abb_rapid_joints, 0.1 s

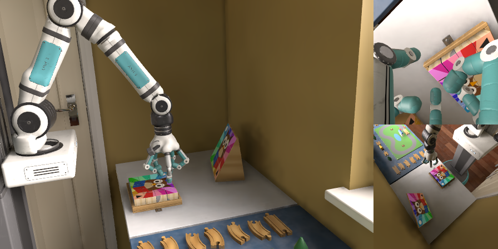R joints 7 18 128 0 34 -96, 465 -52 136, 0 0 -100, 3 100 0, 51, tips 0 -47 147, 26 -8 108, 16 22 146, -16 22 147, -25 -8 108. Torso joints 632. Base. Camera 258 -1185 631, 24 93 -27, 96 -26 -6
MoveAbsJ [7.5,18.4,127.5,0.0,34.0,-95.7], vmax, fine, tool0;
g_MoveTo 51.0;
Set_thumb [0.0,-47.1,146.6];
Set_index [25.9,-8.2,108.3];
Set_middle [15.6,21.6,146.3];
Set_ring [-15.6,21.7,146.7];
Set_little [-25.4,-8.2,108.3];
Set_torso [631.8];
Set_base [0.0,0.0,0.0];

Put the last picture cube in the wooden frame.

Stop;
